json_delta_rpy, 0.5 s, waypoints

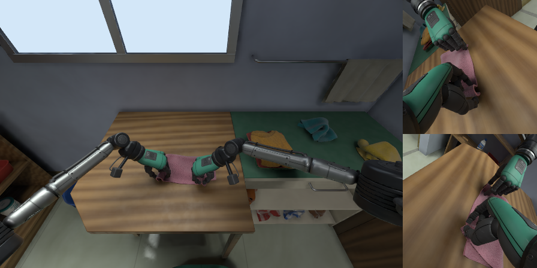R 426 -3 795, 0 1 -100, 0 100 1, 0, tips 16 39 121, 16 58 123, 7 44 69, -10 40 61, -21 39 55. L 452 165 796, 0 -1 -100, -4 100 -1, 16, tips 16 -26 124, 15 -72 125, 6 -43 74, -10 -40 65, -21 -39 59. Base. Head 0 41. Camera 108 0 1375, 71 0 -70, 0 -100 0

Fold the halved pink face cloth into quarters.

{"right": {"position": {"x": 0.1, "y": -1.0, "z": -3.3}, "rotation": {"roll": -0.1, "pitch": 0.1, "yaw": 0.0}, "thumb": {"thumb_x": -0.1, "thumb_y": -3.7, "thumb_z": 1.6}, "index": {"index_x": 0.1, "index_y": -0.4, "index_z": 0.4}, "middle": {"middle_x": 0.1, "middle_y": 1.1, "middle_z": -3.7}, "ring": {"ring_x": 0.1, "ring_y": 1.8, "ring_z": -2.4}, "little": {"little_x": -0.4, "little_y": 1.1, "little_z": -2.1}}, "left": {"position": {"x": 0.0, "y": 1.5, "z": -3.3}, "rotation": {"roll": 0.4, "pitch": 0.1, "yaw": 0.1}, "grip": 0.00, "thumb": {"thumb_x": 0.2, "thumb_y": -10.9, "thumb_z": -1.7}, "index": {"index_x": 0.6, "index_y": 13.1, "index_z": -2.4}, "middle": {"middle_x": 0.1, "middle_y": -0.1, "middle_z": -5.9}, "ring": {"ring_x": 0.0, "ring_y": -0.6, "ring_z": -5.1}, "little": {"little_x": 1.5, "little_y": 0.0, "little_z": -4.6}}, "base": {"forward": 0.0, "left": -0.1, "turn_left": 0.0}}
